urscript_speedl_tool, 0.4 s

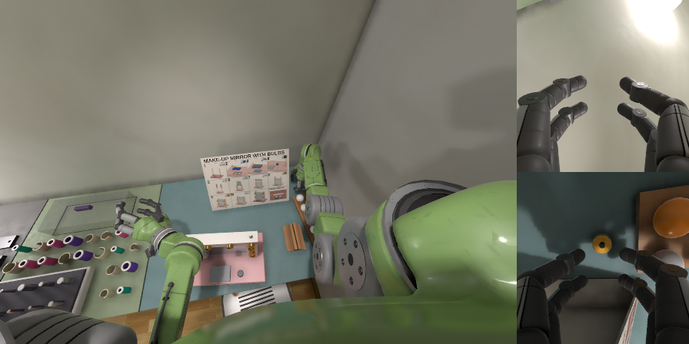R 215 825 500, -7 100 -1, 16 0 -99, 39, tips 19 -28 146, 18 27 147, -18 27 147, -18 -28 147. L -387 497 211, -83 9 56, -44 -72 -54, 38, tips 18 27 147, 18 -27 147, -18 -27 147, -18 27 147. Base. Camera 1660, 0 82 57, 100 0 0

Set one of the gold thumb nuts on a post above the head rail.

speedl(in_tool([0.005, -0.002, 0.065, 0.02, 0.00, 0.00]), a=5) # right
rq_move(176) # right
set_thumb([0.000, 0.000, 0.000]) # right
set_index([0.000, 0.000, 0.000]) # right
set_middle([0.000, 0.000, 0.000]) # right
set_ring([0.000, 0.000, 0.000]) # right
speedl(in_tool([0.000, 0.000, 0.000, 0.00, 0.00, 0.00]), a=5) # left
rq_move(178) # left
set_thumb([0.000, 0.000, 0.000]) # left
set_index([0.000, 0.000, 0.000]) # left
set_middle([0.000, 0.000, 0.000]) # left
set_ring([0.000, 0.000, 0.000]) # left
set_base([0.000, 0.000, 0.000])
